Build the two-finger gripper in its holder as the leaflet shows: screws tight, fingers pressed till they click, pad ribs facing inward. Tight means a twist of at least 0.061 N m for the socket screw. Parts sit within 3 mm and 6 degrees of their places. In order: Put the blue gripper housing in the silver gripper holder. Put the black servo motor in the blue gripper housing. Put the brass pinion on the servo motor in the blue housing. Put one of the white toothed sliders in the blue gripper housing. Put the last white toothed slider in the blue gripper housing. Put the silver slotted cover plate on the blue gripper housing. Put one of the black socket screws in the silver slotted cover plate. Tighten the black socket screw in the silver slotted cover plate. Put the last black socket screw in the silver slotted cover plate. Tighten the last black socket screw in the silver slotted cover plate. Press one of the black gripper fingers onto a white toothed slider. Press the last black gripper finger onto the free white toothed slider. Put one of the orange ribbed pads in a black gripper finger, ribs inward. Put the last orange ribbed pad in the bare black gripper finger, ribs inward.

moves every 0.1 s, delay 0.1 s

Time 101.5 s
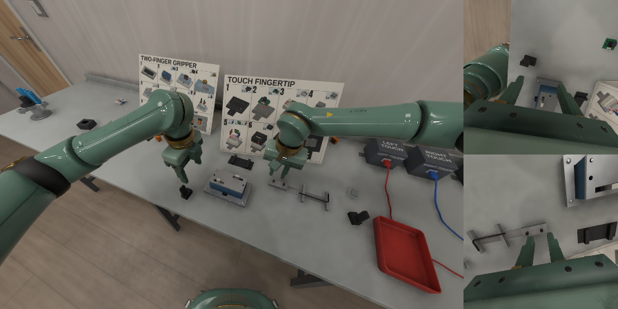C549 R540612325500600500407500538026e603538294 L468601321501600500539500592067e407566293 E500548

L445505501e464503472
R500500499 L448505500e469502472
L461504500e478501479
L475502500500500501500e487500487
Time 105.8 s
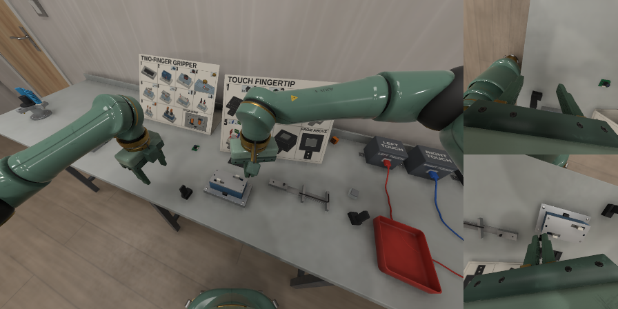C549 R512602316500600500401501488007e582530303 L442603322500600500539500592067e388567278 E500548

R495514498
R500507500
hold
hold
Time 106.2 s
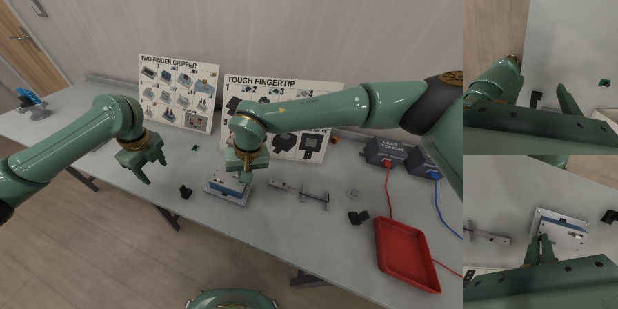C549 R511606316500600500401500487007e581533303 L442603322500600500539500592067e388567278 E500548

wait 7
R500500499
R500502498499499500500
R500504498
R500505498499499499500
R500504499
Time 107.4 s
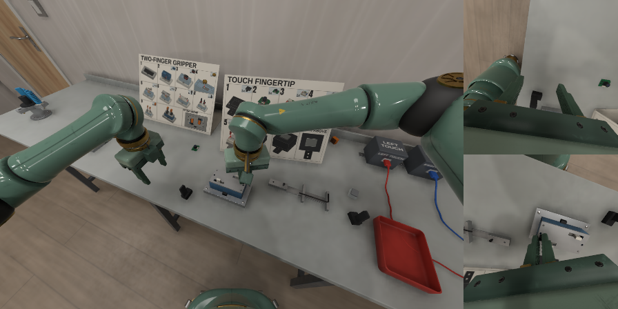C549 R511607315500600499401500486007e581533303 L442603322500600500539500592067e388567278 E500548

R500504499
R500505499
R500505499
R500505500
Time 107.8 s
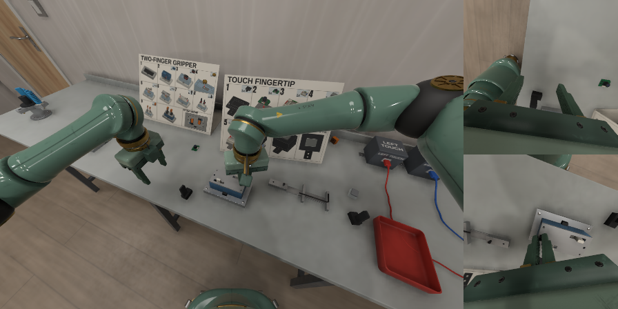C549 R511609315501600499401501486007e580535304 L442603322500600500539500592067e388567278 E500548

R500500500
hold
hold
R500499499
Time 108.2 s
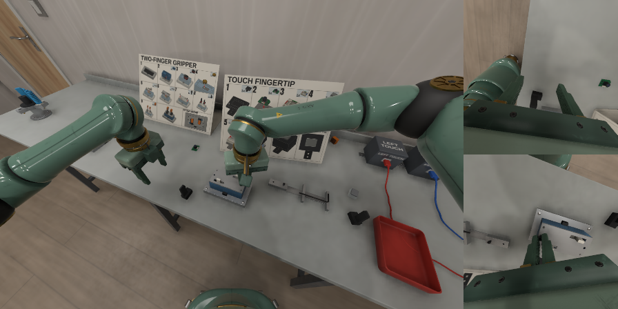C549 R511609315501600499401501486007e580534303 L442604322500600500539500592067e388567278 E500548

hold
hold
R500495499
R500491499
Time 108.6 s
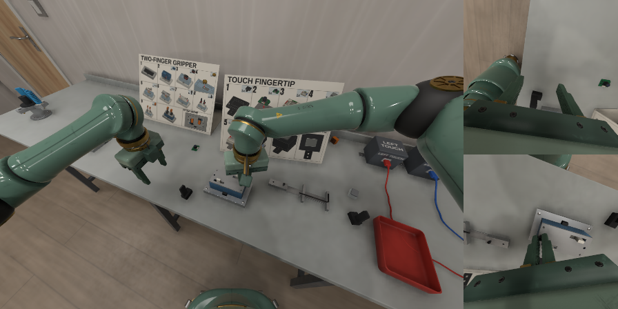C549 R511609315501600499401501486007e580535304 L442603322500600500539500592067e388567278 E500548

hold
R500497500
hold
hold
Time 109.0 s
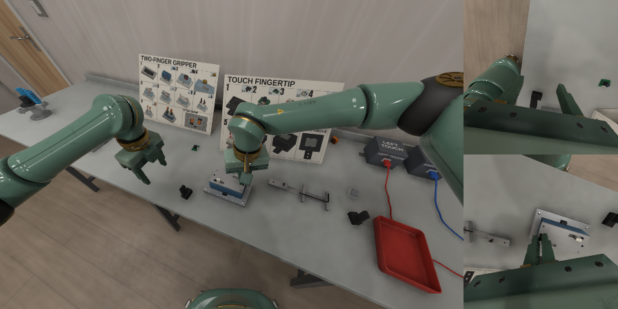C549 R511607315501600499401501486007e580533303 L442603322500600500539500592067e388567278 E500548

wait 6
R500502500
R500504501499501500500
R500505500
R500504500
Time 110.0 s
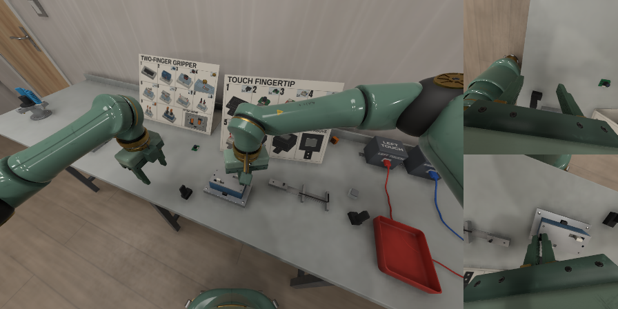C549 R511607315501600498401501486007e580534304 L442603322500600500539500592067e388567278 E500548

R500504500
R500505499
R500506499
R500506499
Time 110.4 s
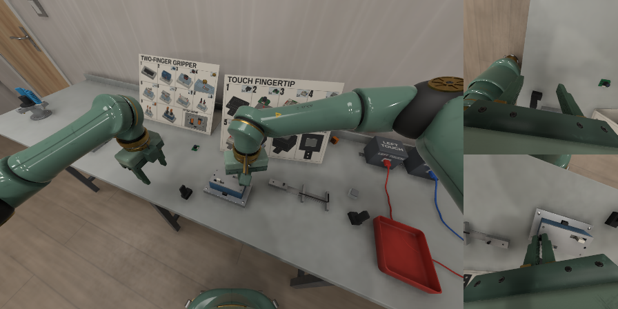C549 R511609315501600498401501487007e580535304 L442603322500600500539500592067e388567278 E500548

hold
R500501500
R500499500
hold
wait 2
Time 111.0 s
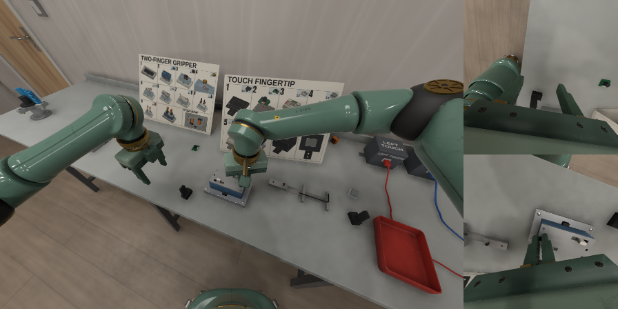C549 R511611315501600498401501487007e579536304 L442603322500600500539500592067e388567278 E500548

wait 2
R501500499501525501500
R501500499502549501500
R501500499501561500500
R501500499500560500500
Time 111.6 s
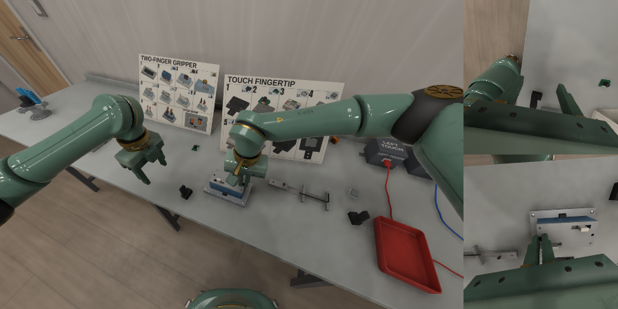C549 R511611315500600500405500531007e581538303 L442603322500600500539500592067e388567278 E500548

R501500499500562500500
R501500500500561500500e503518498
R501500500499561500500
R501500500499561500500
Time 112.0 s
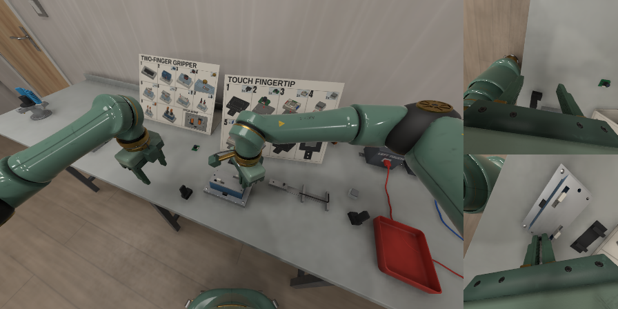C549 R511611315500600500465500594007e582544303 L442604322500600500539500592067e388567278 E500548

R501500499500561500500
R501500499500561500500
R501500500500561500500
R501500500499562500500e500521496
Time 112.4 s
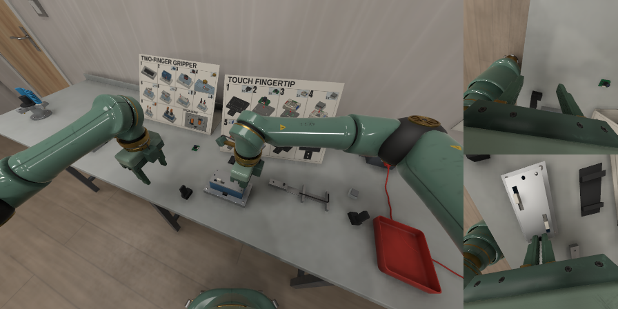C549 R511611315500600500550500587007e583551302 L442604322500600500539500592067e388568278 E500548

R501501500499562500500
R501501499500561500500
R501501499500561499500
R502501500499561500500e499508498
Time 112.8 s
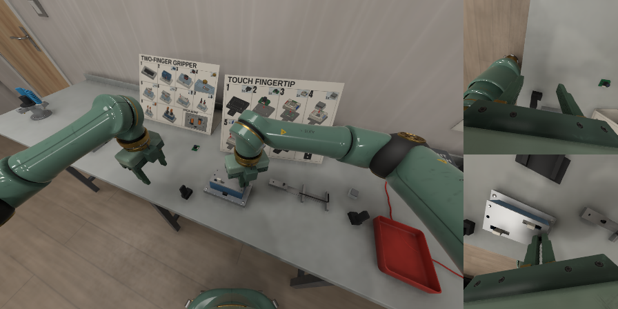C549 R511611315499600500599501515007e583559300 L442604322500600500539500592067e388567278 E500548

R502501500499562500500e500502500
R502501500500561499500e500499501
R502501500500560499500e499499501
R502501500499557499500e500500500
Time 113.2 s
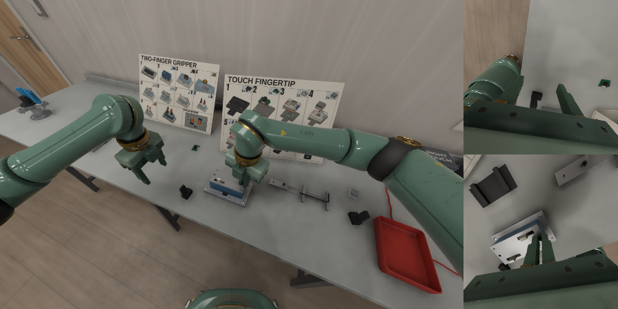C549 R511611315499600500574501433007e583561300 L442603322500600500539500592067e388567278 E500548

R502501500499536500500
R502501500500514499500
hold
R502501500500500499500
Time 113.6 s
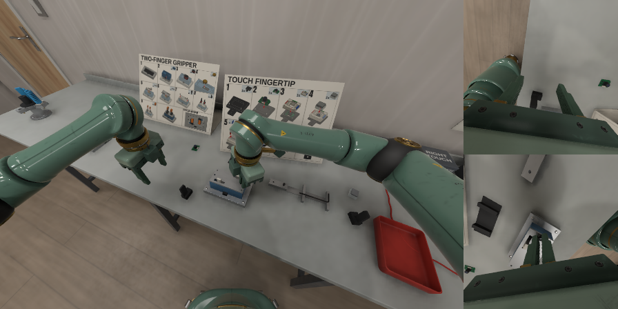C549 R511611315499600500538500408007e583561300 L442603322500600500539500592067e388567278 E500548

R502501500500496499514
R503501500500475499507
R504502500501452499500
R502500499501440499500
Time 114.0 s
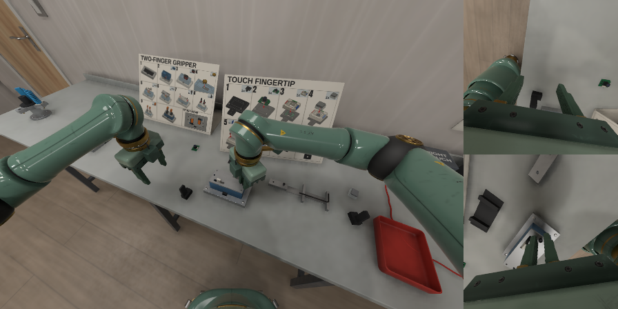C549 R511611315500600500558500419014e582560300 L442603322500600500539500592067e388567278 E500548

R500499499500438499500
R499499499500438500500
R500499499500439500500
R501499499500439500500
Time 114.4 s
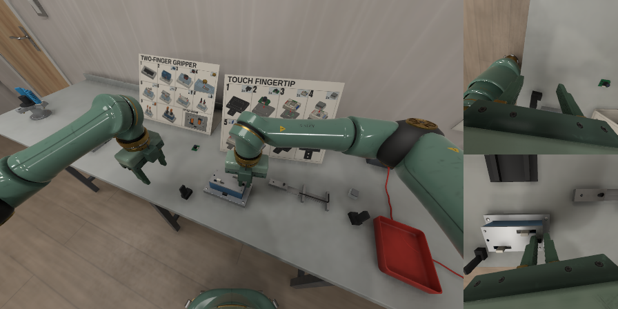C549 R511611315500600501600500494014e583552302 L442603322500600500539500592067e388567278 E500548

R501499499499439500500
R501499499499440500500
R500499499500439500500
R500499499500439500500
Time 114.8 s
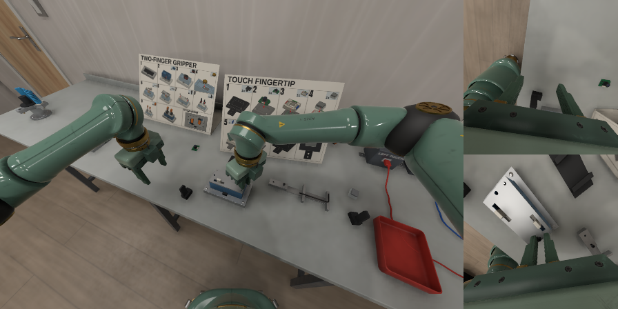C549 R512611315500600500568500574014e582545303 L442603322500600500539500592067e388567278 E500548

R500499499500439500500
R500499500500439500500
R499499500500440500500
R499499500500439500500
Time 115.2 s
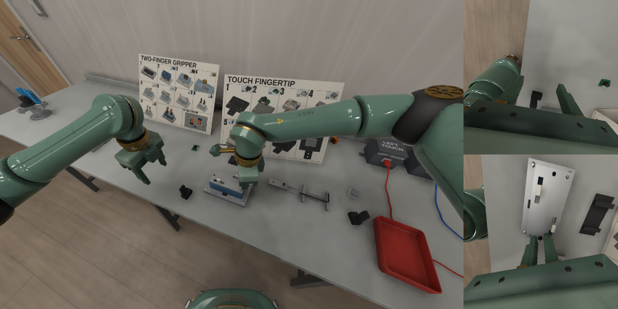C549 R512611315501600500485500599014e581538303 L442603322500600500539500592067e388567278 E500548

R500499499500440500500
R500499499500440500500
R500499499500439500500
R500499500500439500500
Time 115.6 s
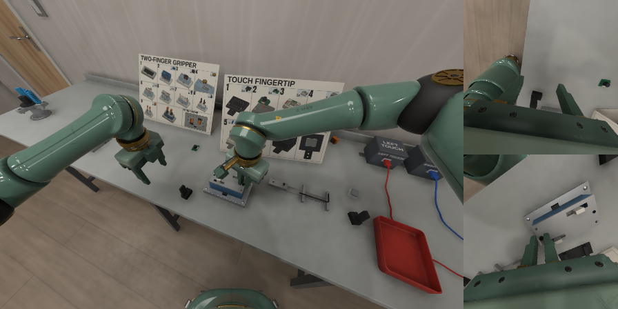C549 R512611315500600500414500552014e579532304 L442603322500600500539500592067e388567278 E500548

R500499500500439500500
R500499500500438500500
R499500499500443500500
R500500499500464500500
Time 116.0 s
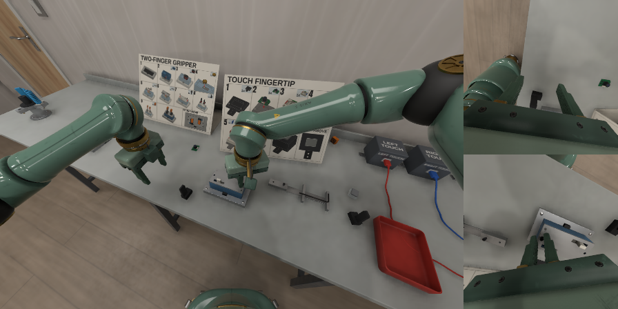C549 R512611315500600500406500466014e578528303 L442603322500600500539500592067e388567278 E500548

R500499499500490500486
R501499499500522500500e503505500
R501500500500547499500
R501500500500560500500
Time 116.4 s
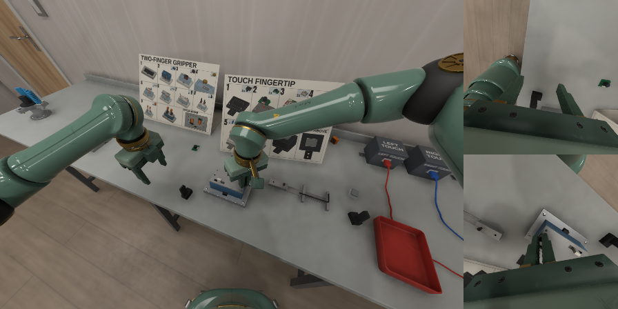C549 R511611315500600500403500477007e578528304 L442604322500600500539500592067e388567278 E500548

R501500500500562500500
R502500500500562500500
R502500500500563500500
R502500500500563500500
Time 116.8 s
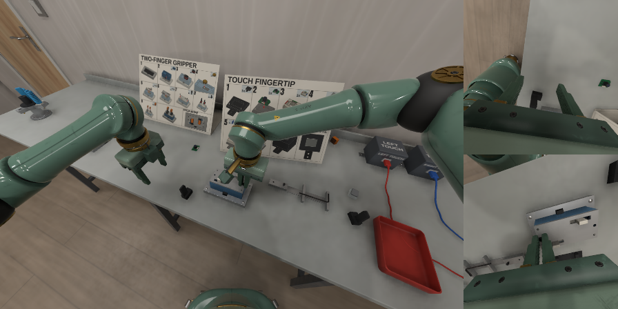C549 R511611315501600500421500561007e579532304 L442604322500600500539500592067e388567278 E500548

R502500500500562500500e505516500
R502500500500561500500
R502500500500563500500
R502500500500563500500
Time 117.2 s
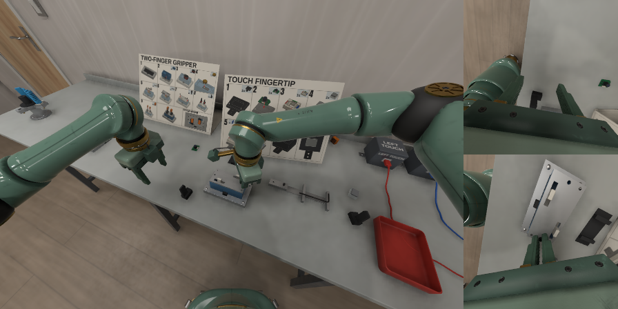C549 R511611315500600500486500599007e581537304 L442603322500600500539500592067e388567278 E500548

R503500500500562500500
R503500500500562499500
R503500500500563499500
R502501499501563499500
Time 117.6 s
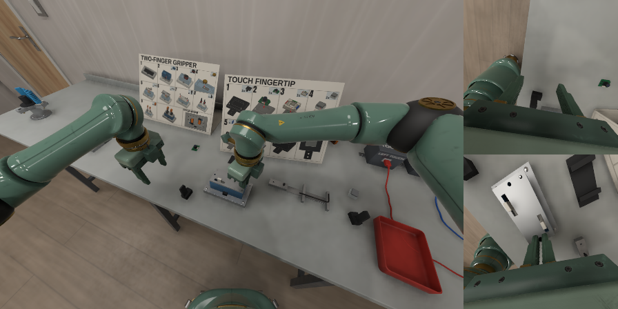C549 R511611315500600499568500573007e582543303 L442603322500600500539500592067e388567278 E500548

R502501499501562499500
R503501500500563499500e502520497
R503500500500563500500
R503500500500562500500
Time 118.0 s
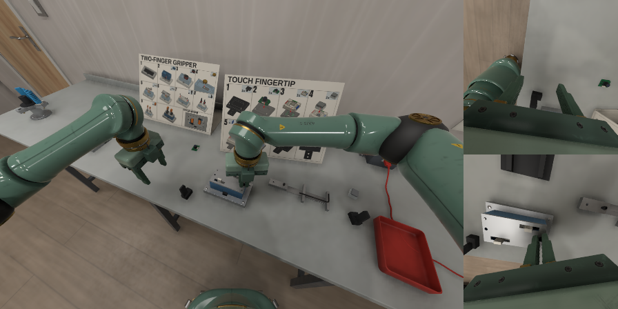C549 R511611315500600500598500482007e583552302 L442603322500600500539500592067e388567278 E500548

R503501500500562499500
R503501500500562499500
R503501500500559499500
R503501500500538500500
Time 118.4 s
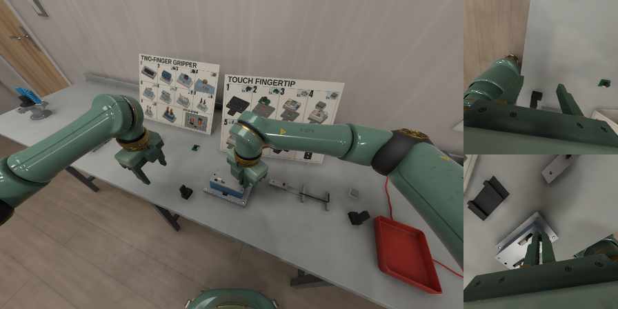C549 R511611315500600500559500419007e583557301 L442603322500600500539500592067e388567278 E500548

R503501500500515500500
hold
hold
R502501501500477499514
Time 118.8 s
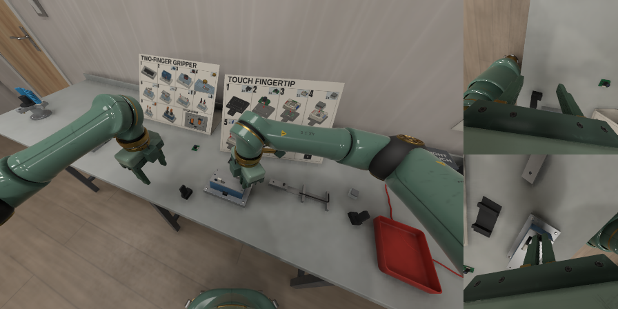C549 R511611315500600500540500408007e583560300 L442603322500600500539500592067e388567278 E500548

R502501501499452498507
R501500501500440499500
R500499500500440500500
R500499499500440500500
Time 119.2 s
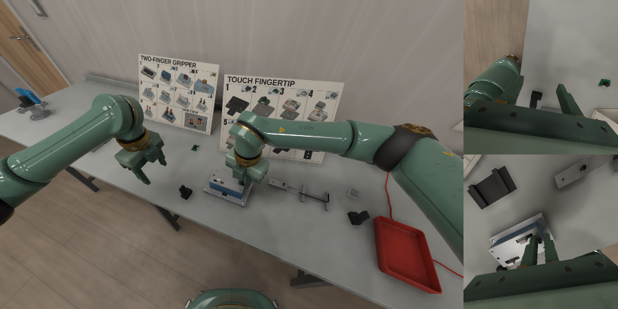C549 R511612315501600500588499452014e583554301 L442603322500600500539500592067e388567278 E500548

R500498499499440500500
R500499499499438500500e499486502
R500499499500439500500
R500499499500440500500
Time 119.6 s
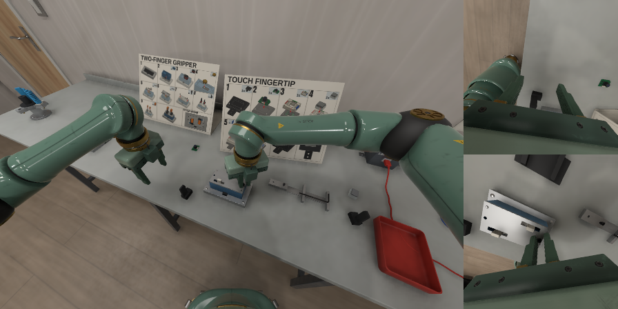C549 R511612315501600499593499538014e582547303 L442603322500600500539500592067e388567278 E500548

R500499499500440500500
R500499500499439500500
R500499499499439500500
R500499499500439500500
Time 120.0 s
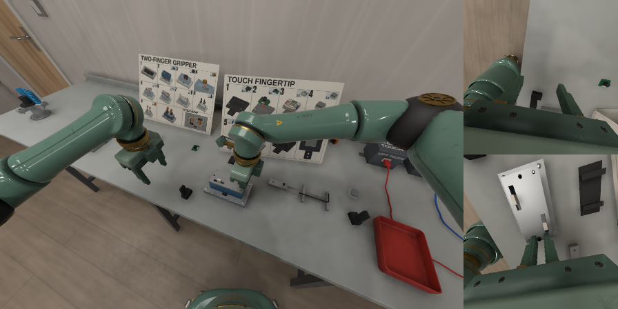C549 R512612315502600500531500595014e581541303 L442603322500600500539500592067e388567278 E500548

R500499499500439500500
R500499500499439500500
R500499500499439500500
R500499499499439500500
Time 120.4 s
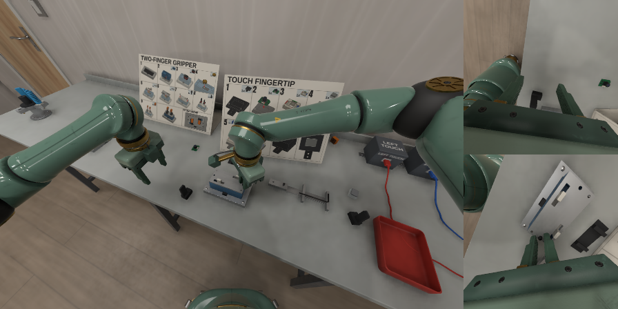C549 R512612315501600500445501584014e580535304 L442603322500600500539500592067e388567278 E500548

R500499499500439500500
R500499500500439500500
R499499500499440500500
R499499500499439500500
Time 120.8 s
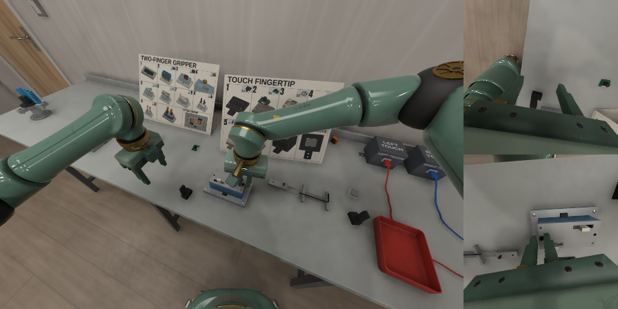C549 R512612315501600500401501510014e578530304 L442603322500600500539500592067e388567278 E500548

R500500499500443500500
R500500499500464500500
R500499499500490500486
R500499500500522500500
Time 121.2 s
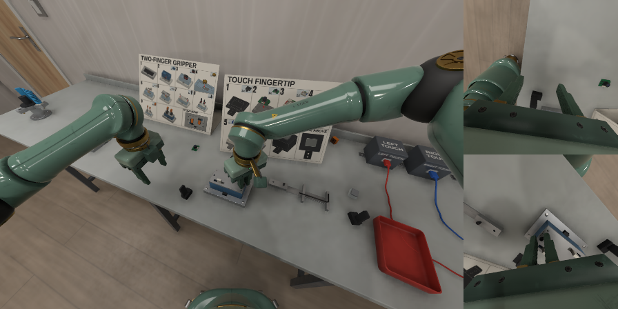C549 R511612315501600500414501448011e576526304 L442603322500600500539500592067e388567278 E500548

R501500500500548500500e507510500
R501500500500560500500
R501500500500562500500
R501500500501561500500
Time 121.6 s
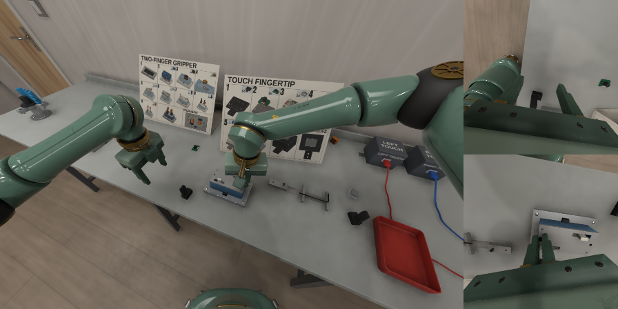C549 R511612315501600499401501512007e578530304 L442604322500600500539500592067e388568278 E500548

R501500500501561500500
R501500500501561500500
R502500500500561500500
R502500500500561500500
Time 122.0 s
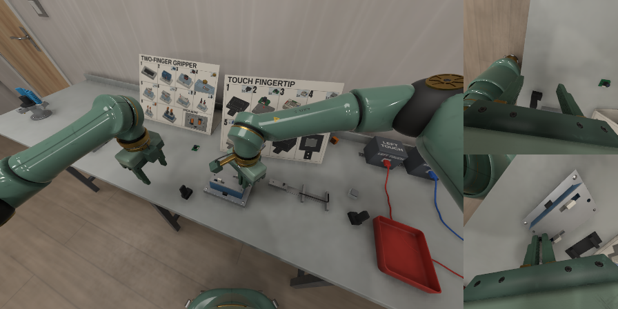C549 R511612315502600500447501585007e579534304 L442604322500600500539500592067e388568278 E500548

R502500500501561500500
R502500500501562500500
R502500500501561500500e505517499
R502500500500561499500
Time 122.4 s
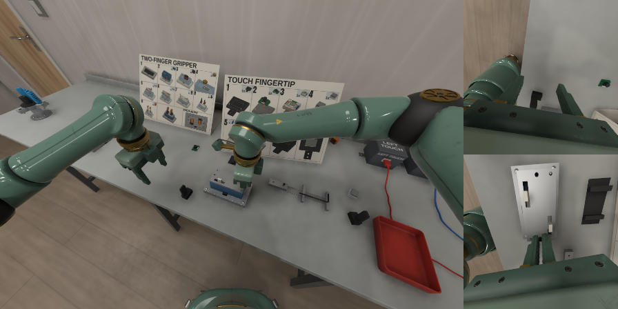C549 R511612315501600500532500595007e581539304 L442604322500600500539500592067e388568278 E500548

R502500500500561499500
R502500500501561499500
R502500500501561499500
R502501500501561500500
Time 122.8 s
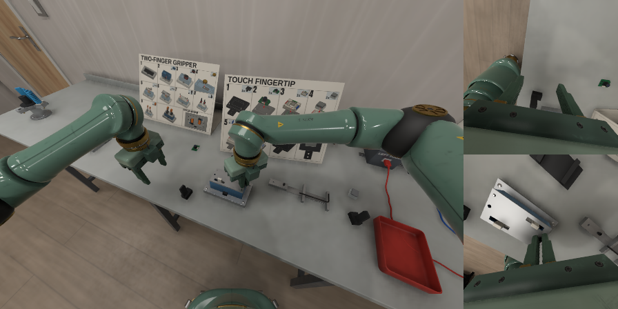C549 R511611315501600500597499524007e582547303 L442603322500600500539500592067e388567278 E500548

R502501500501560500500
R502501500500561499500
R503501500500561499500e500520496
R503501500500562499500
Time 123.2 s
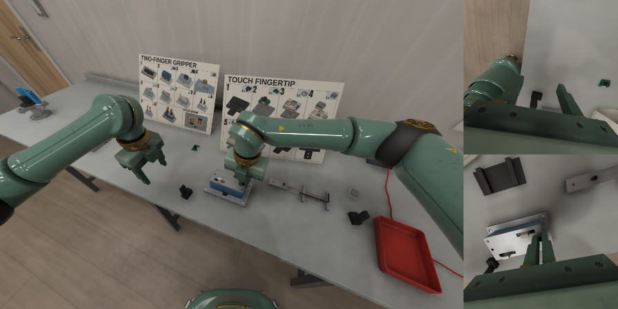C549 R511611315501600500587499450007e583552302 L442603322500600500539500592067e388567278 E500548

R503501500501558500500
R502501500500537500500
R502501500500514499500
hold
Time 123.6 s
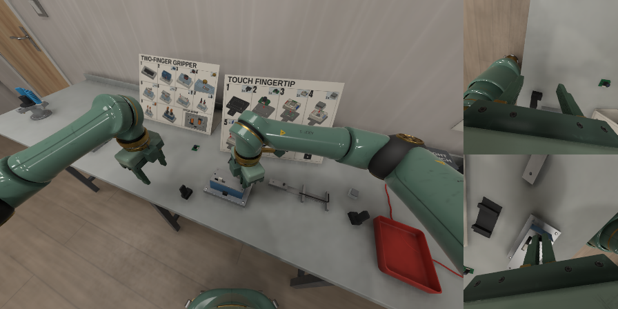C549 R511611315500600500538499407007e583559300 L442603322500600500539500592067e388567278 E500548

hold
R501500500500500500500
hold
hold
hold
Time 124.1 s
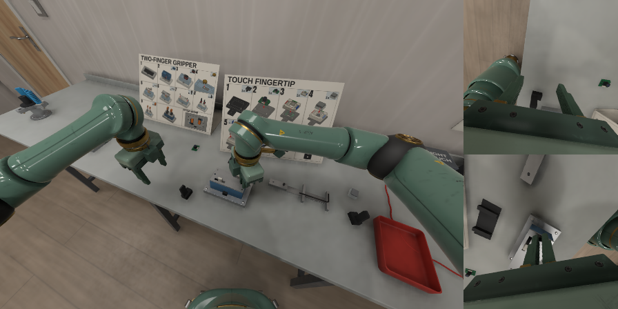C549 R511611315501600499536499407007e582560300 L442603322500600500539500592067e388567278 E500548

R500500500500500500500
hold
hold
hold
R502500499501495500515
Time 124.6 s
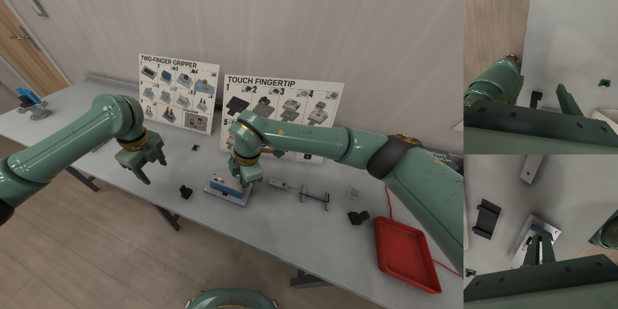C549 R511611315501600499536499407007e582560300 L442603322500600500539500592067e388567278 E500548

R502500499501473500507
R501500499501451500500
R500500499500440500500
R500500499500439500500
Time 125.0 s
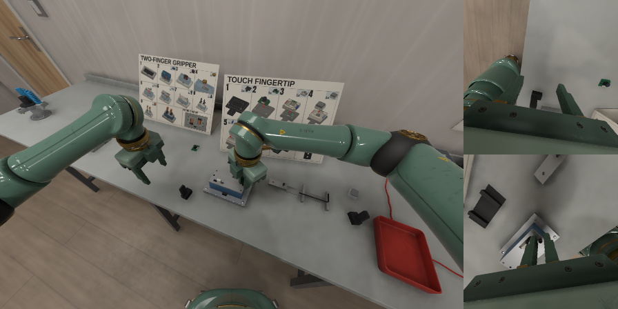C549 R511612315501600500566500425014e583557301 L442603322500600500539500592067e388567278 E500548

R500499500500438501500
R500499500500438500500
R500499500500438500500
R500499499500440500500
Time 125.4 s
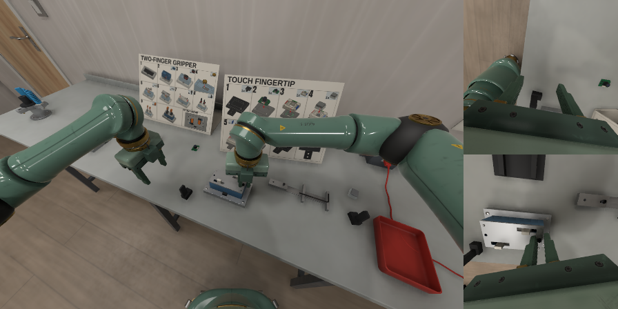C549 R511612315500600500600500505014e583549302 L442603322500600500539500592067e388567278 E500548

R500499499500439500500
R500499499500439500500
R499499500500438500500
R499499500500439500500
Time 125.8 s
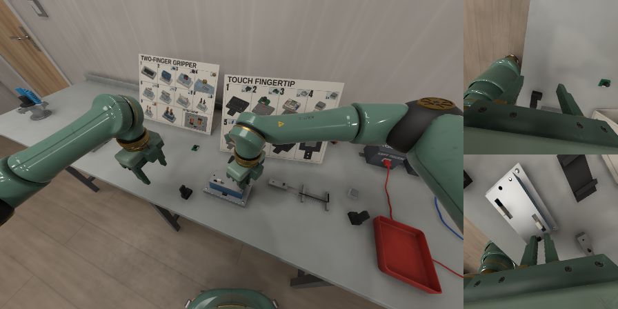C549 R511612315500600500559500581014e582542303 L442603322500600500539500592067e388567278 E500548

R500499500501439500500
R500499499500439500500
R500499499500439500500
R500499500500439500500
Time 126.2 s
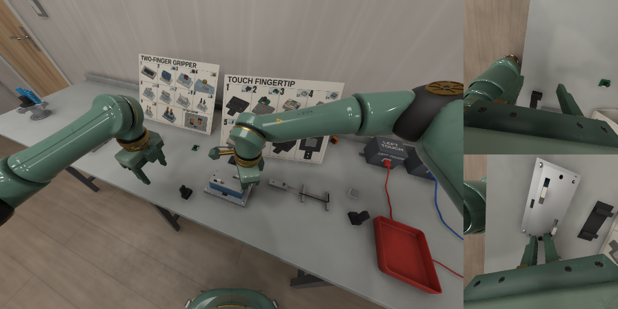C549 R511612315500600500474500597014e580536304 L442603322500600500539500592067e388567278 E500548

R500500499500438500500
R499500499500439500500
R499499500500439500500
R500499500500439500500
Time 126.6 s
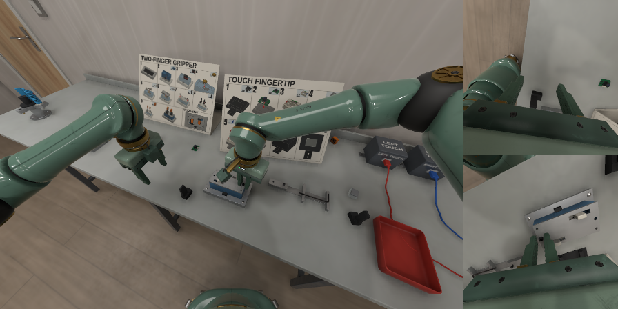C549 R511612315500600500409500541014e578531304 L442603322500600500539500592067e388567278 E500548

R500499499501438500500
R500500499501443500500
R500499500500464500500
R500499500500490499486
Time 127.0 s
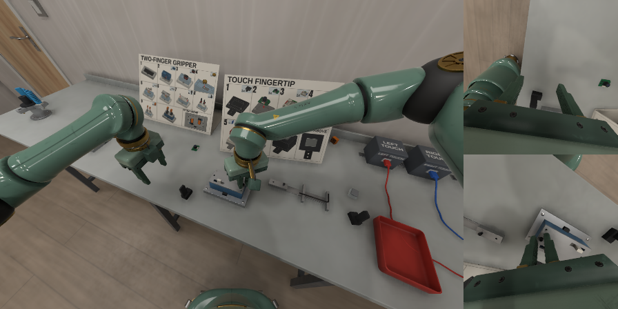C549 R511612315500600500413500451014e577526303 L442603322500600500539500592067e388567278 E500548

R500499499500522500500e501507501
R501500499500547500500
R501500500500560500500
R501500500500562500500
